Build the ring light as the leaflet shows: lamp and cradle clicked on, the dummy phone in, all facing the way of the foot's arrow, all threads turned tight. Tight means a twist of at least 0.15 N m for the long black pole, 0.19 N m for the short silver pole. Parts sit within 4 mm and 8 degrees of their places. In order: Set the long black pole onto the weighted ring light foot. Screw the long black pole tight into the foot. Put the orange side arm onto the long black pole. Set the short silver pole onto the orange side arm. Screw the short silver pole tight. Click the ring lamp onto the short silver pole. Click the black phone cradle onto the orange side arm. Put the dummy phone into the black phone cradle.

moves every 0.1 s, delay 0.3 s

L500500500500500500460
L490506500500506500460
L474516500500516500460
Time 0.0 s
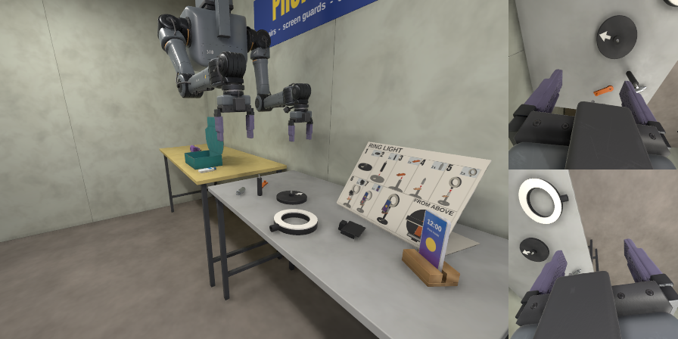C514 R485522436500600500413500451094e434473511 L554537524500600500413500451094e516491605

L460525500500523500500
L454529499500527500463
L451530499500530500500
L450531499500530500500
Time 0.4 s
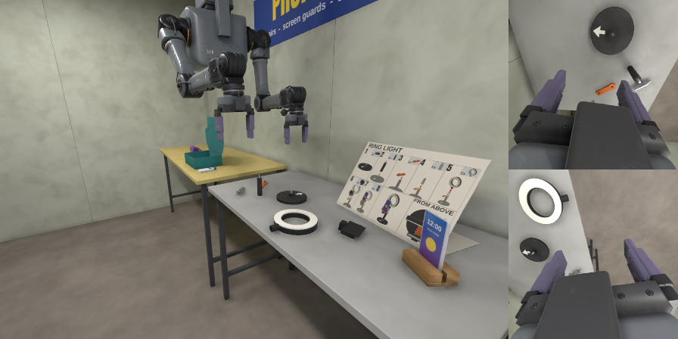C514 R485522436500600500413500451094e434473511 L547541523500600500406500466077e515491607

L450531499499530501500
L451530499499530501500
L454531500500528500500
L461532499500524500500
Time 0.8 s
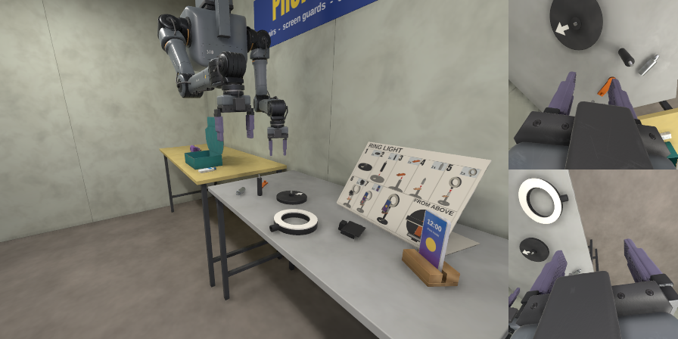C514 R485522436500600500413500451094e434473511 L525555523501600500401501511054e513491612

L475529499500516501500
L490523500
L498515500
L500507499
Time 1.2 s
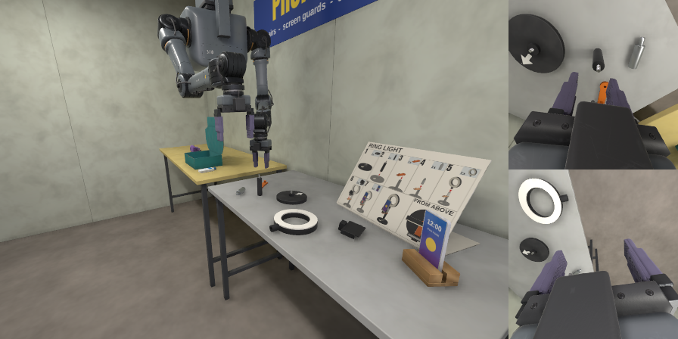C514 R485522436500600500413500451094e434473511 L506569522501600500413500549047e515491609

hold
L501500500
hold
hold
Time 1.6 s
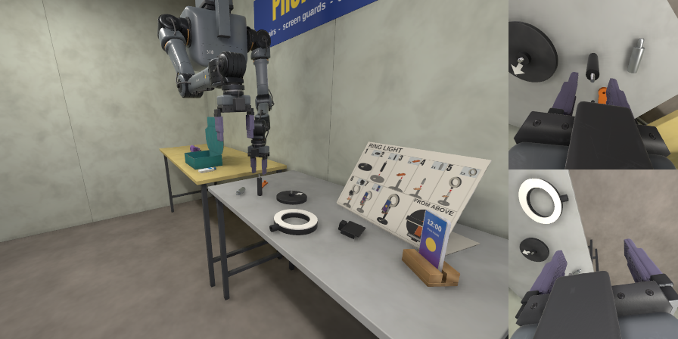C514 R485522436500600500413500451094e434473511 L504575522500600500414500551047e516491607

L500502500
L500512500
L500523499
L500527499
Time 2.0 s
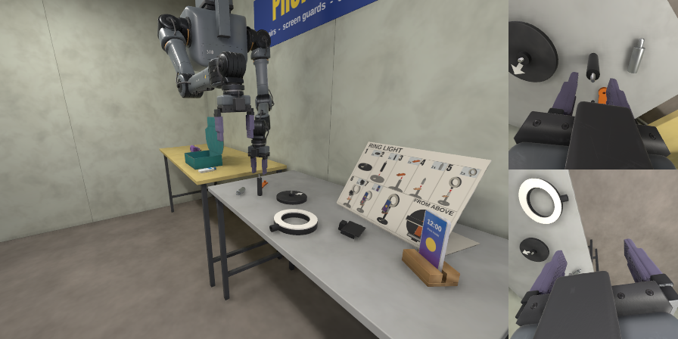C514 R485522436500600500413500451094e434473511 L505575522500600500414500551047e516491607

L500526499499501500490
L500518499
L500508500
L499503500
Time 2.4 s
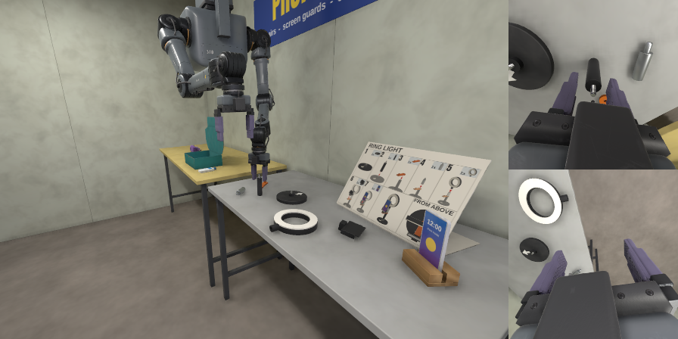C514 R485522436500600500413500451094e434473511 L505585522500600500414500551047e516490603

hold
hold
L501499500500500500463
hold
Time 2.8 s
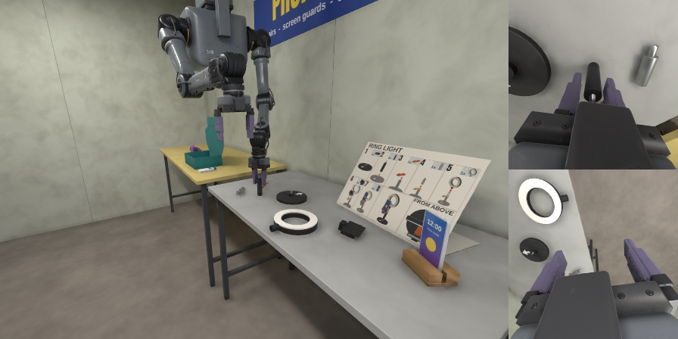C514 R485522436500600500413500451094e434473511 L504589522500600500414500551037e516490600

hold
hold
hold
hold
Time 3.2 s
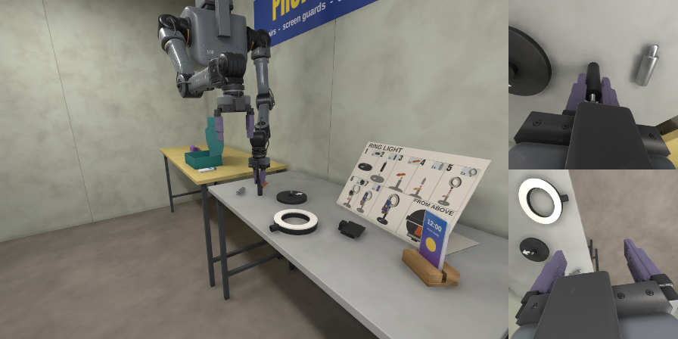C514 R485522436500600500413500451094e434473511 L505589522500600500414500551024e516490600

L502481499500498500500
L508463497500495500500
L527466489500483500500
L545478480501472500500
L554484476501473500500
L554487477500479499500
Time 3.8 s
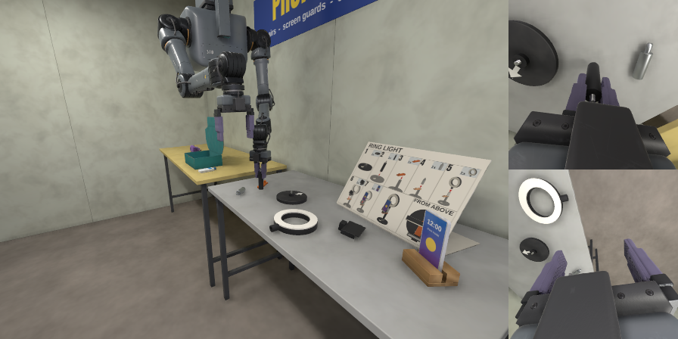C514 R485522436500600500413500451094e434473511 L508579521500600499411500545024e516491604

L553491478500488499500
L547496480500496500500
L529506487
L511515496
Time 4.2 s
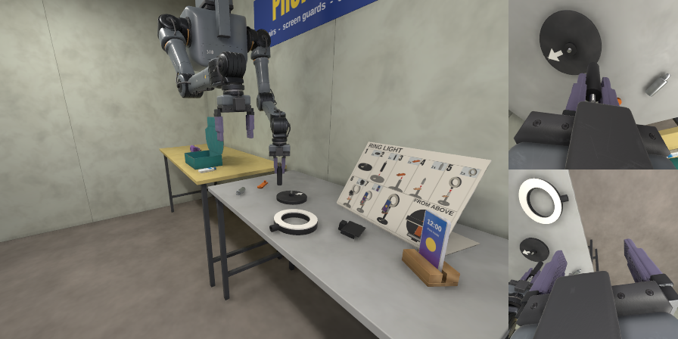C514 R485522436500600500413500451094e434473511 L531572511500600500401500510024e518490598

L501513500
L500505500
L500502500
hold
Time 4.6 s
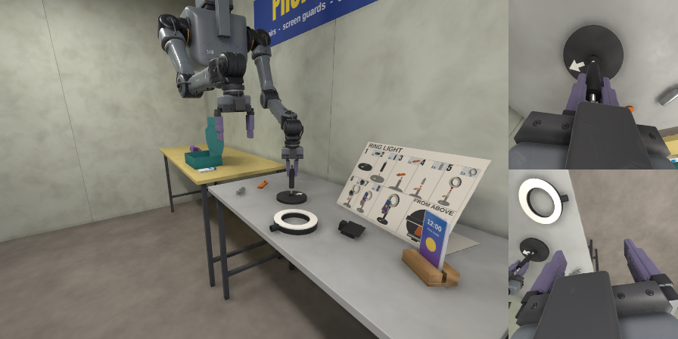C514 R485522436500600500413500451094e434473511 L542576507500600500400500509024e523486588

hold
hold
L500501500
L500503499
L499504499499500499500
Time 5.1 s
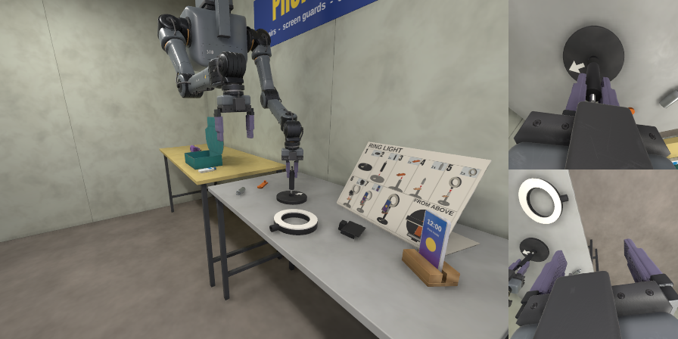C514 R485522436500600500413500451094e434473511 L542577507500600500400500509024e523486588

L499504499
L500505500500500500500
L501505499
L500504500
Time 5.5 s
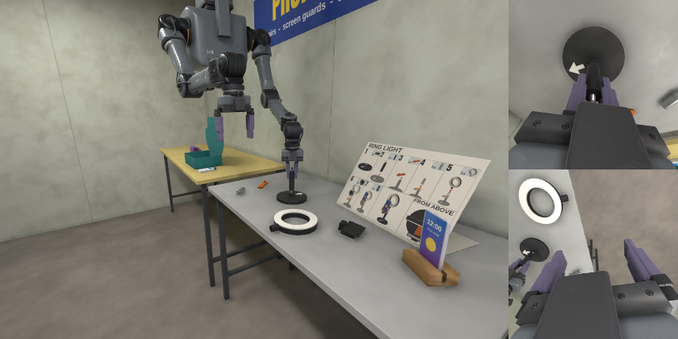C514 R485522436500600500413500451094e434473511 L542578507500600499400501509024e523486587

L500504500
L500504500
L500500500
hold
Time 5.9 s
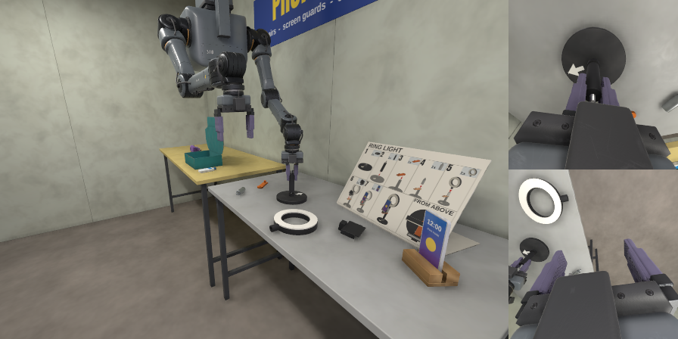C514 R485522436500600500413500451094e434473511 L542580507500600500400500509024e524486586

hold
hold
hold
hold
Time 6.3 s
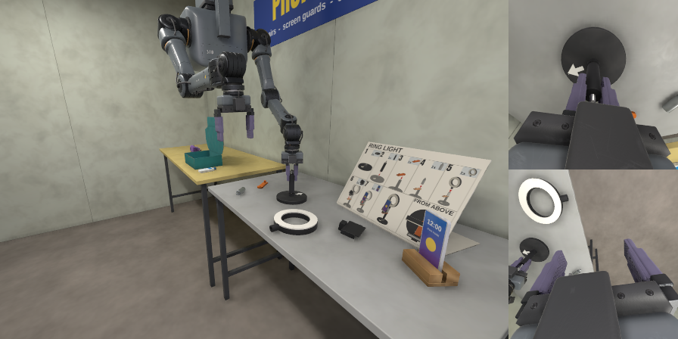C514 R485522436500600500413500451094e434473511 L542580507500600499400500509024e524486586

L500500500500523500500
L500500500500546500500
L500500499500554500500
L500500499500555499500
L501500499500554499500
L501500499500554499500
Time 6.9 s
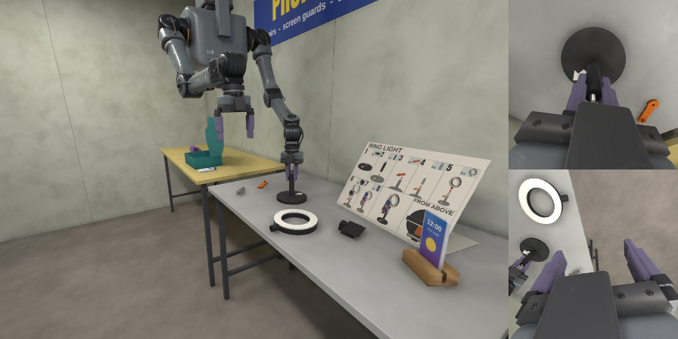C514 R485522436500600500413500451094e434473511 L542580507500600499414500551024e528485586

L501500499500555499500
L501500499500555499500
L501500499500555499500
L501500499499554499500
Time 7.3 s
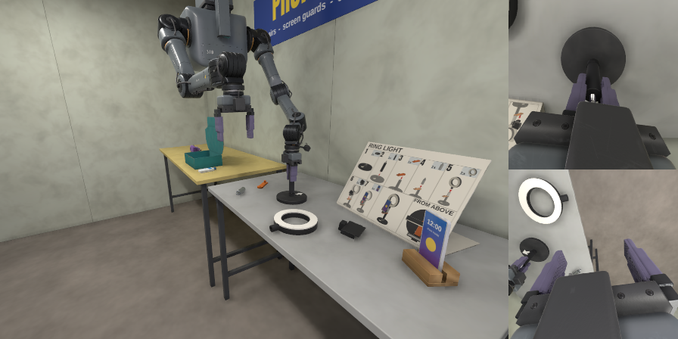C514 R485522436500600500413500451094e434473511 L542580507499600500481500598024e537481582

L501500499499554499500
L501500498499555499500
L501500498499555499500e506491490
L501500498499555499500
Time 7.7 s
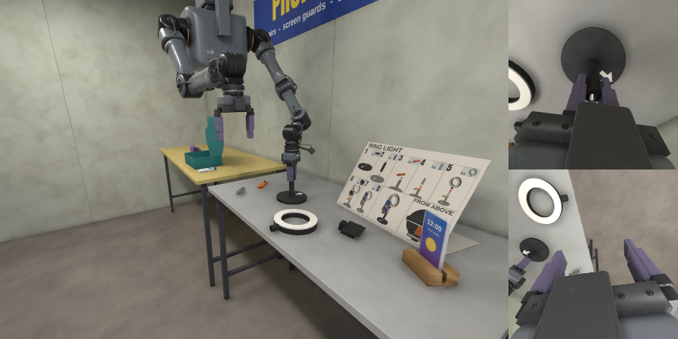C514 R485522436500600500413500451094e434473511 L542581507499600500560500580024e543475576

L501500498499554500500
L500500498499554500500
L500500498499555500500
L500500498499555500500
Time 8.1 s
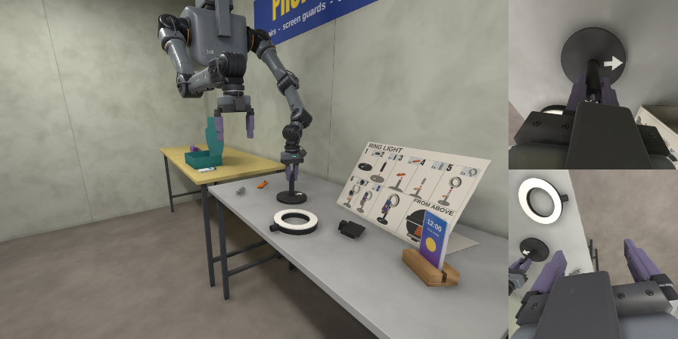C514 R485522436500600500413500451094e434473511 L542581507500600501600500508024e546470571

L500500498499555500500
L500500498499551500500
L500500498499531500500
L500499498500511500500
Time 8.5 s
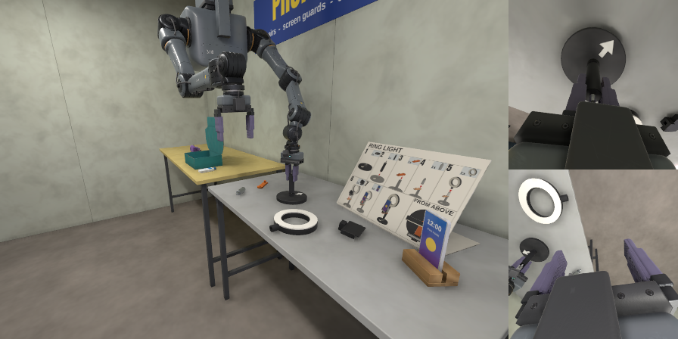C514 R485522436500600500413500451094e434473511 L542581507500600500573500431024e548465566

hold
hold
L500500499499500500510
L499500499499500500509
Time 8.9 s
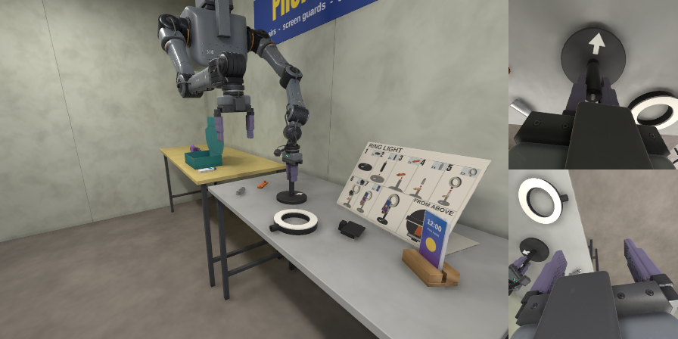C514 R485522436500600500413500451094e434473511 L542581507500600500541500409024e549463563

hold
hold
L501500500500496500500
L500500500500476500500
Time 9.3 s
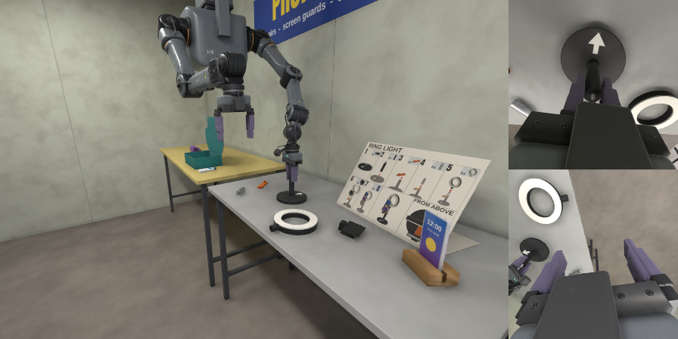C514 R485522436500600500413500451094e434473511 L542581507500600500541500409034e549463563

L499500500500455500500
L500501501500446500500
L501500500500444500500
L500500500500444500500
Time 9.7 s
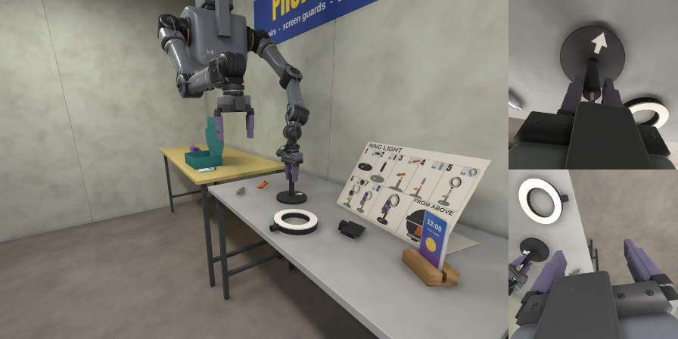C514 R485522436500600500413500451094e434473511 L542580506500600500563500422033e549464564

L500500500500445500500
L500501500499445500500
L500500500499445500500
L500500501500444500500
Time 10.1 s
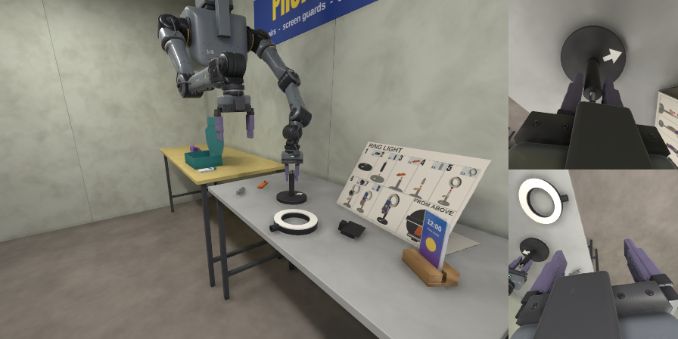C514 R485522436500600500413500451094e434473511 L542580507500600500600500498033e547468568

L500500500500444500500
L499501500500445500500
L500501500500445500500
L500500499500445500500
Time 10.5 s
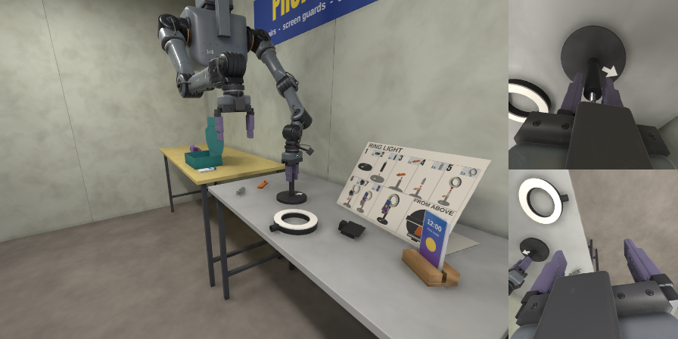C514 R485522436500600500413500451094e434473511 L542580507500600500567500575033e545472573

L499500500500445500500
L499500500500445500500e482515516
L500500500500445499500
L500500500500444499500
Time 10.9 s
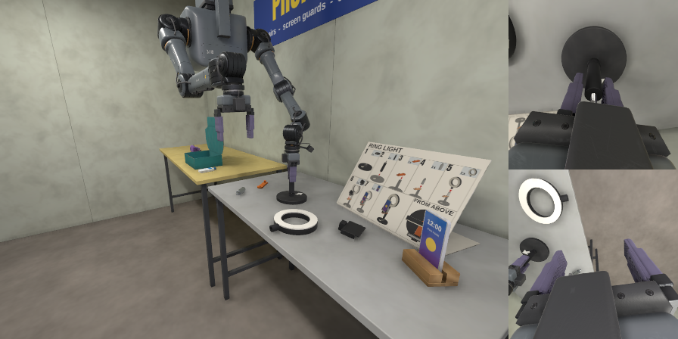C514 R485522436500600500413500451094e434473511 L542580506500600500487500599033e541477578

L500500499499445500500
L500501500500445500500
L500500500500449500467
L500499499500469499500
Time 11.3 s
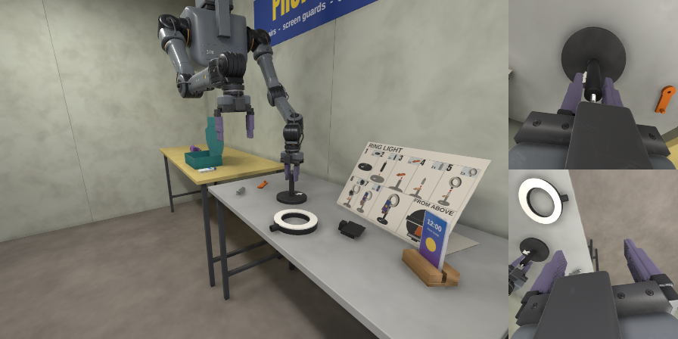C514 R485522436500600500413500451094e434473511 L542580507500600500416500554033e533483584

L500500501500490499500
hold
hold
hold
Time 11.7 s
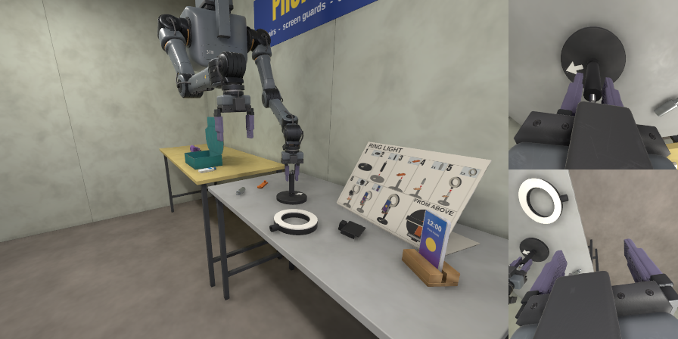C514 R485522436500600500413500451094e434473511 L542580507500600500400500497033e525485586

L500501500500504500500
L500501500500524500500
L500501500500546500500
L500501500500555500500
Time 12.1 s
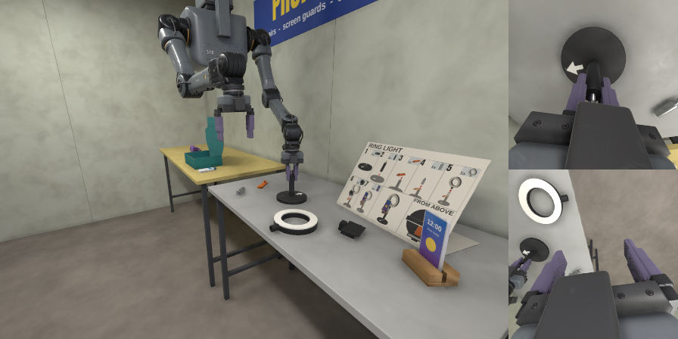C514 R485522436500600500413500451094e434473511 L542580507500600500400500498024e525485586

L500501500500556500500
L500501499500556500500
L500501499500557499500
L500501499500557499500
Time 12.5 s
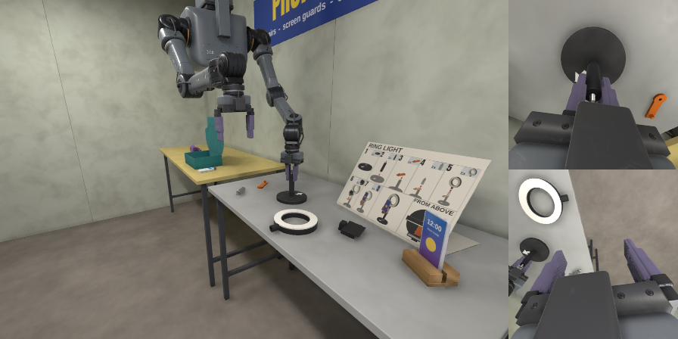C514 R485522436500600500413500451094e434473511 L542580507500600500420500561024e531484584

L501501499500557500500
L501501499500556500500
L501501499500556500500
L500501499500557500500
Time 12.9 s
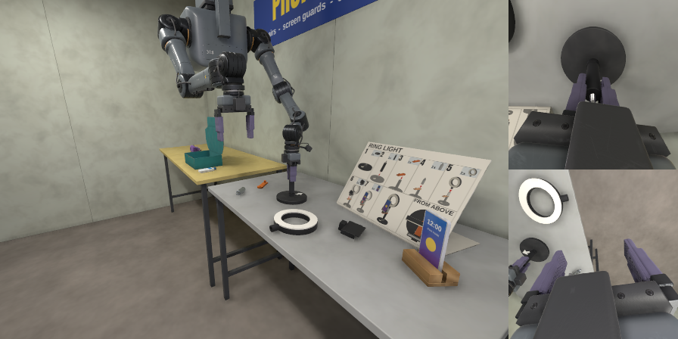C514 R485522436500600500413500451094e434473511 L542581507500600500494500600024e540478579

L500501499499556500500
L500501499499556500500
L500501498500557500500
L500501498499556500500
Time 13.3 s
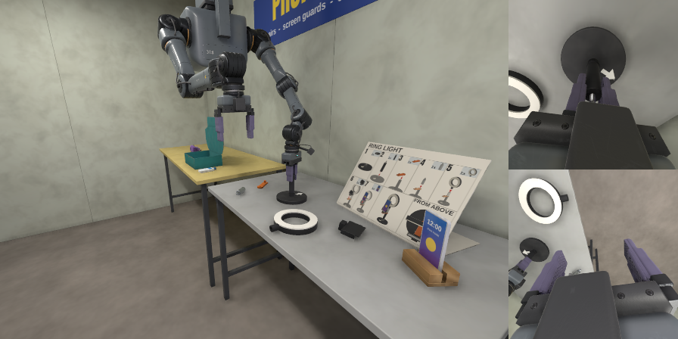C514 R485522436500600500413500451094e434473511 L542581507500600500572500569024e545473573

L500501498499556500500
L500501498500556500500
L500501498499557500500e501492492
L500501498499557500500
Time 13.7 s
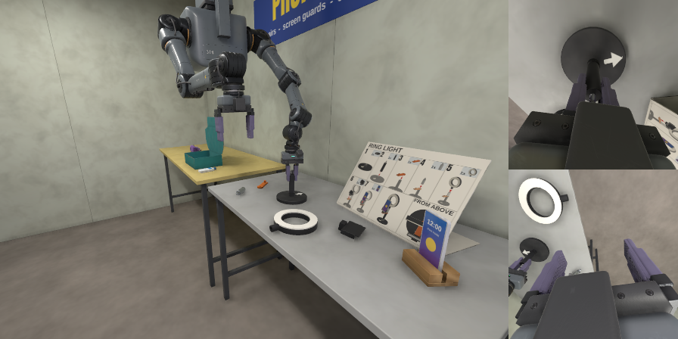C514 R485522436500600500413500451094e434473511 L542581507500600500600500491024e548468568

L500501498500552500500
L500501499500532500500
L500500499500512500500
hold
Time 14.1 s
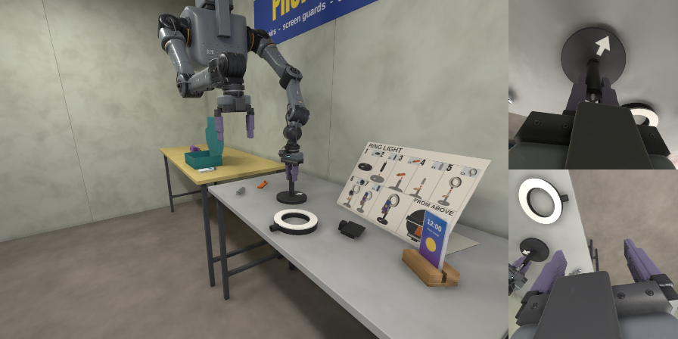C514 R485522436500600500413500451094e434473511 L542581507500600500558500419024e549464564

hold
L499500499500500500510
L499500499500500500509
hold
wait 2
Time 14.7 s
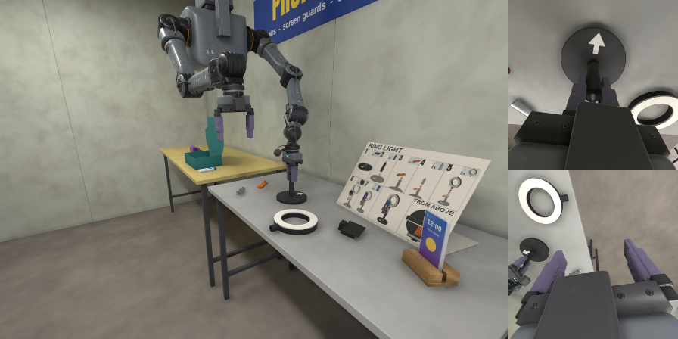C514 R485522436500600500413500451094e434473511 L542581507500600500541500409024e549462562

hold
L501501500500496500500
L500501500500476500500
L500500500500455500500
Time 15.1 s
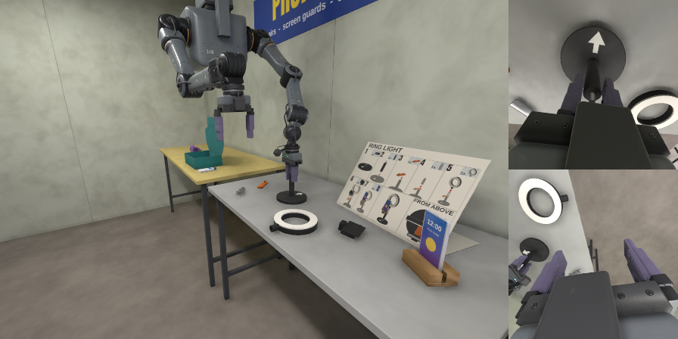C514 R485522436500600500413500451094e434473511 L542581507500600500541500409033e549462562

L500500501500446500500
L500500500500444500500
L500500500500444500500
L500500500500445500500
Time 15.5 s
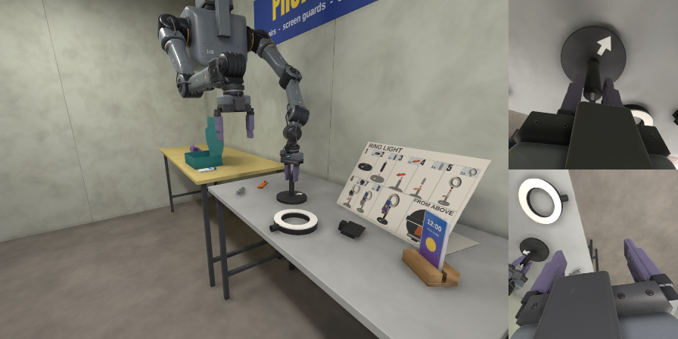C514 R485522436500600500413500451094e434473511 L542581507500600500578500438033e548464564

L501501500500445499500
L500501500500445499500
L499500500499445500500
L500500500499444500500
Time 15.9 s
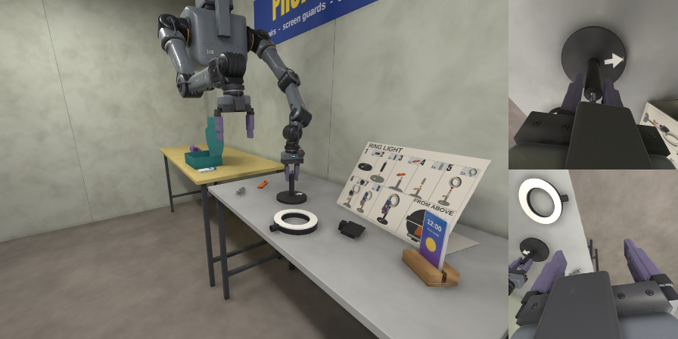C514 R485522436500600500413500451094e434473511 L542581507500600500598500519033e547468568

L501500500500444500500
L499500499500445500500
L500500500500445500500
L500501501500445500500e486514515
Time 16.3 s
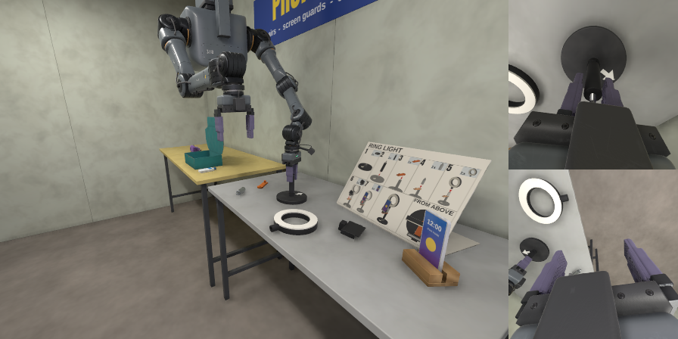C514 R485522436500600500413500451094e434473511 L542581507500600500549500587033e545473573

L500501500500445500500
L499500500500445500500
L500500499500445500500
L500500500500445500500
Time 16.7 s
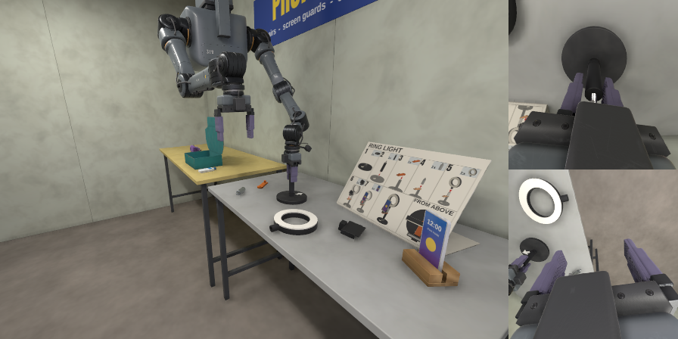C514 R485522436500600500413500451094e434473511 L542581507500600500466500594033e540478579

L499500500500445499500
L500500500500449499467
L500500500500469500500
L500500500500490500500
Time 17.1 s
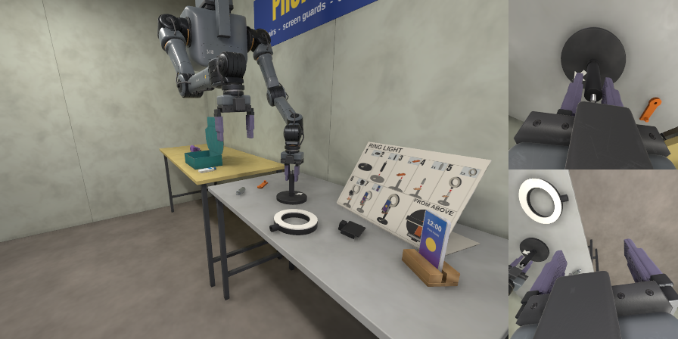C514 R485522436500600500413500451094e434473511 L542581507499600500406499535033e532483584

hold
hold
hold
L500500500500504499500
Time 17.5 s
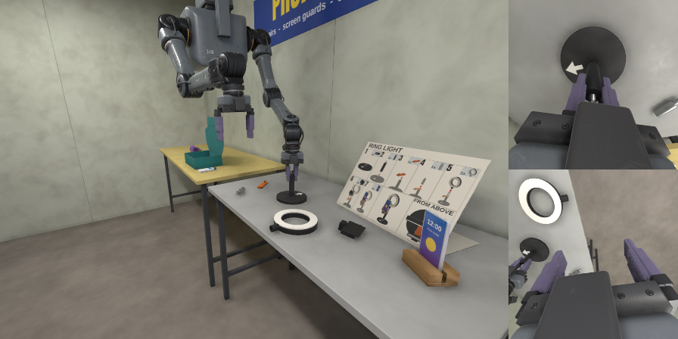C514 R485522436500600500413500451094e434473511 L542581507500600500400500497024e527485585

L500500499500524499500
L500500499500545500500
L500500499499554500500
L500500499499556500500
L500500499499557499500
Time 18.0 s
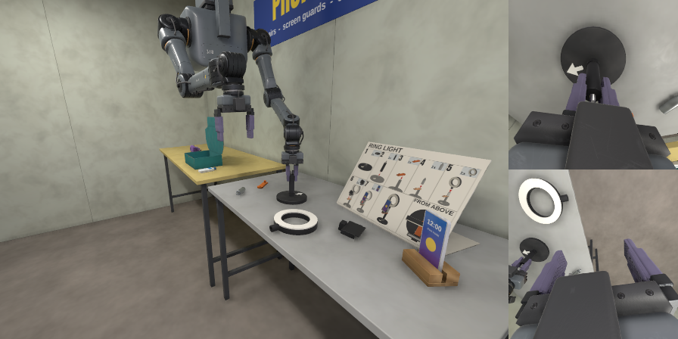C514 R485522436500600500413500451094e434473511 L542581507500600500401500513024e528484585

L500500499499557499500
L500500499500556500500
L500500499500556500500
L500500499499556500500
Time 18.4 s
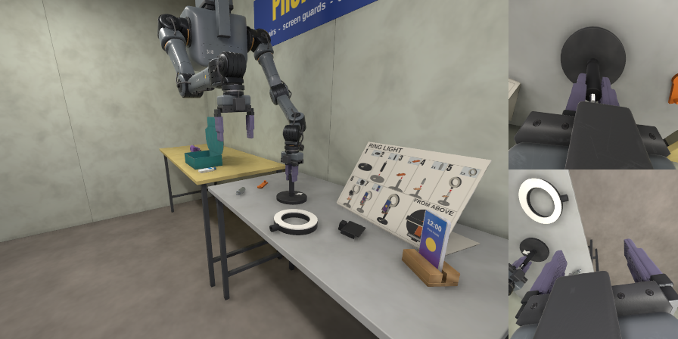C514 R485522436500600500413500451094e434473511 L542581507500600500444500583024e537480581

L500500499499556500500
L500500499500556500500
L500500499499556500500
L500500498499556500500
